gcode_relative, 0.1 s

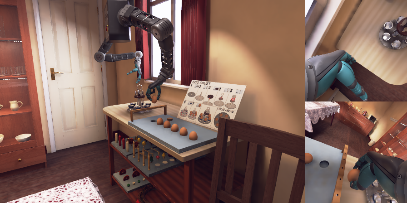R 189 -305 146, -1 -1 -100, -100 5 1, 36, tips 15 21 124, 23 72 126, 6 72 125, -10 41 59. L 143 241 243, -70 11 -71, -71 5 70, 96, tips 15 12 123, 21 -106 124, 4 -106 125, -13 -107 122. Base. Camera -224 -1690 436, 27 94 -21, 96 -28 -1

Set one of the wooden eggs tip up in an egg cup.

T1 G91 G1 X7.3 Y22.3 Z-2.1 A-0.1 B0.1 C-0.7 S21.8
